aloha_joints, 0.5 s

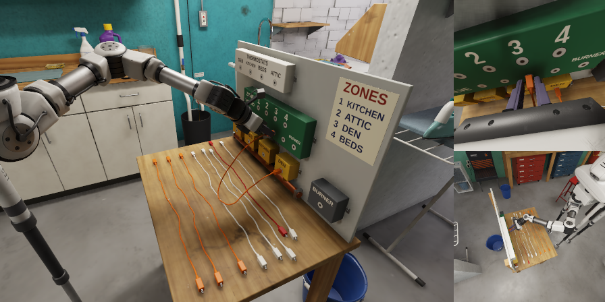R joints -50 105 103 102 129 50 -76, 922 9 209, 78 3 -62, 2 -100 -1, 22. Torso joints 607. Base. Camera 494 -615 585, 34 78 -52, 91 -40 0
[-0.868, 1.836, 1.790, 1.782, 2.258, 0.877, -1.323, 0.20, 0.607, 0.000, 0.000, 0.000]

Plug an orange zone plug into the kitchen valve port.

[-0.953, 1.879, 1.749, 2.012, 2.306, 1.073, -1.536, 0.20, 0.607, 0.000, 0.000, 0.000]
